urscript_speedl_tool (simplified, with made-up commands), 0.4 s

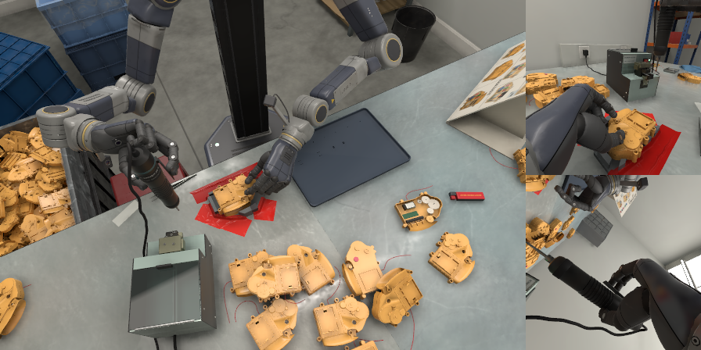R -207 471 285, 54 -6 -84, 84 -1 54, 39, tips 18 21 125, 23 75 125, 7 74 126, -10 43 57, -22 42 52. L -63 683 377, -71 66 -26, -3 34 94, 13, tips 15 -27 124, 15 -66 125, 6 -43 74, -10 -41 67, -21 -39 60. Base. Camera 738, -4 86 51, 100 4 0

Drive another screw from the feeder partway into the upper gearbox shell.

right: speedl(in_tool([0.038, -0.051, 0.041, 0.00, 0.00, 0.00]), a=5)
right: rq_move(193)
right: set_thumb([-0.003, -0.002, 0.003])
right: set_index([0.000, 0.000, 0.000])
right: set_middle([0.000, 0.000, 0.000])
right: set_ring([0.000, 0.000, 0.000])
right: set_little([0.000, 0.000, 0.000])
left: speedl(in_tool([0.000, 0.000, 0.000, 0.00, 0.00, 0.00]), a=5)
left: rq_move(207)
left: set_thumb([0.000, 0.000, 0.000])
left: set_index([0.000, 0.000, 0.000])
left: set_middle([0.000, 0.000, 0.000])
left: set_ring([0.000, 0.000, 0.000])
left: set_little([0.000, 0.000, 0.000])
set_base([0.000, 0.000, 0.000])
